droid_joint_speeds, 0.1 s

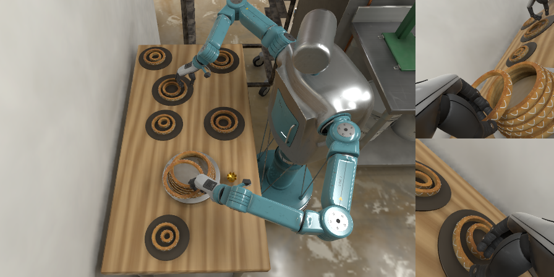R joints 124 72 -123 126 50 -70 85, 491 -351 937, 3 -1 -100, 93 -37 3, 23, tips 15 28 124, 22 65 125, 4 65 125. L joints 88 60 -77 98 101 -42 -21, 581 212 990, 19 -22 -96, -60 74 -29, 7, tips 15 -37 123, 21 -58 125, 4 -59 125. Torso joints 259. Base. Camera 679 612 1976, -16 -51 -84, -96 29 1

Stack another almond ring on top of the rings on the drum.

[-0.11, 0.00, -0.03, -0.06, -0.09, 0.08, 0.04, 0.76, 0.000, 0.000, 0.000, 0.000, 0.000, 0.000, 0.000, 0.000, 0.000, -0.07, -0.14, 0.05, 0.13, 0.08, -0.08, -0.17, 1.00, 0.000, 0.000, 0.000, 0.000, 0.000, 0.000, 0.000, 0.000, 0.000, 0.000, 0.000, 0.000, 0.00]
